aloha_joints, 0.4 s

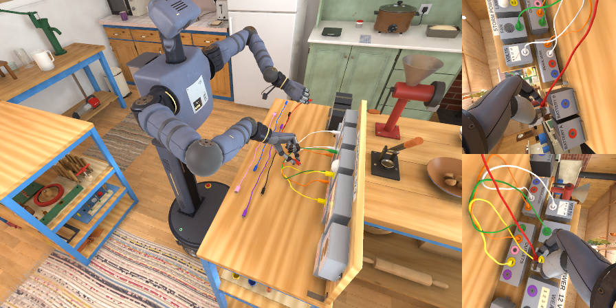R joints 97 30 -115 123 15 -73 39, 553 -68 1036, 71 -41 -57, 50 86 1, 2, tips 14 35 124, 16 58 126, 7 45 64, -10 43 57, -22 42 51. L joints 102 82 -122 133 9 -50 21, 515 347 1036, 62 54 -57, -67 74 -1, 2, tips 14 -34 124, 16 -57 126, 7 -45 64, -10 -43 56, -22 -41 51. Torso joints 745. Base. Camera 623 -713 1691, -33 63 -70, 91 40 -7
[1.773, 1.425, -2.125, 2.327, 0.152, -0.864, 0.375, 0.02, 0.014, -0.034, 0.124, 0.016, -0.057, 0.126, 0.007, -0.045, 0.064, -0.010, -0.043, 0.056, -0.022, -0.041, 0.051, 1.693, 0.521, -2.008, 2.150, 0.270, -1.269, 0.678, 0.02, 0.014, 0.035, 0.124, 0.016, 0.058, 0.126, 0.007, 0.045, 0.064, -0.010, 0.043, 0.057, -0.022, 0.042, 0.051, 0.745, 0.000, 0.000, 0.000]

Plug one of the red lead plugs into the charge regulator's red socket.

[1.771, 1.416, -2.123, 2.324, 0.152, -0.869, 0.381, 0.00, 0.016, -0.041, 0.122, 0.017, -0.049, 0.123, 0.007, -0.045, 0.064, -0.011, -0.043, 0.056, -0.022, -0.041, 0.051, 1.694, 0.525, -2.009, 2.153, 0.268, -1.267, 0.678, 0.00, 0.015, 0.043, 0.121, 0.017, 0.050, 0.123, 0.007, 0.045, 0.064, -0.010, 0.043, 0.056, -0.021, 0.041, 0.051, 0.745, 0.003, 0.000, 0.023]
